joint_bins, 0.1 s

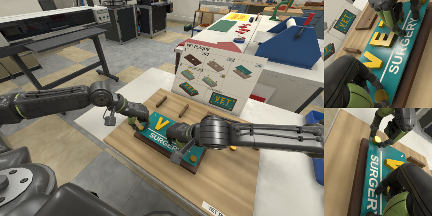R joints 92 17 -101 118 57 -53 53, 350 93 71, 1 0 -100, 48 88 1, 20, tips 15 23 124, 15 71 125, 6 44 75, -10 40 66, -21 39 60. L joints 65 83 -74 127 87 -49 -7, 376 253 74, 0 0 -100, -65 76 0, 10, tips 15 -29 124, 17 -62 126, 7 -44 70, -10 -42 63, -22 -41 56. Torso joints 407. Base. Camera 94 33 529, 65 29 -70, 40 -92 0

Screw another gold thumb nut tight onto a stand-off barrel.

128 128 128 128 128 128 128 50 128 128 128 128 128 128 128 128 128 128 128 128 128 128 128 128 128 128 128 128 128 128 0 127 127 128 129 128 128 128 128 128 128 128 128 128 128 128 128 128 128 128
